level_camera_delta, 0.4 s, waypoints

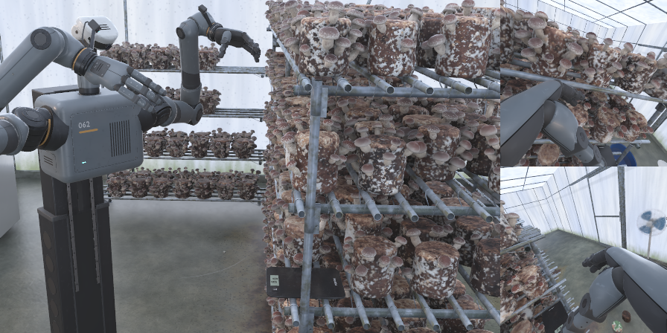R -236 221 1252, 64 63 44, 59 -4 -80, 96, tips 17 -13 122, 29 106 124, 6 107 125, -18 107 121. L -32 181 1804, 18 56 -81, -98 9 -15, 96, tips 17 13 122, 29 -106 124, 6 -107 125, -18 -107 121. Camera 1664, 1 30 95, 100 -2 0

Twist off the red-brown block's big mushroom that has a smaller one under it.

R500598501 L500599500500500500500
